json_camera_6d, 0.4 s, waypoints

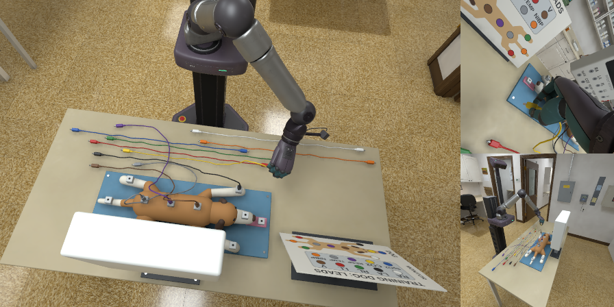R 159 64 1015, -31 42 85, -13 87 -47, 2, tips 17 34 124, 16 58 125, 6 45 63, -10 43 56, -22 41 51. Base. Camera 1079, 5 -44 -90
{"arm": {"position": [0.159, 0.064, 1.015], "rotation": [0.942, 0.255, 0.217, -0.127, 0.872, -0.473], "gripper": 0.002, "thumb": [0.017, 0.034, 0.124], "index": [0.016, 0.058, 0.125], "middle": [0.006, 0.045, 0.063], "ring": [-0.010, 0.043, 0.056], "little": [-0.022, 0.041, 0.051]}, "base": [0.000, 0.000, 0.000]}

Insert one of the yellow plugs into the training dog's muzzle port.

{"arm": {"position": [0.113, 0.098, 0.979], "rotation": [0.781, 0.389, 0.488, -0.124, 0.863, -0.489], "gripper": 0.000, "thumb": [0.017, 0.043, 0.121], "index": [0.017, 0.050, 0.123], "middle": [0.006, 0.045, 0.064], "ring": [-0.010, 0.043, 0.056], "little": [-0.021, 0.041, 0.051]}, "base": [0.000, 0.000, 0.000]}
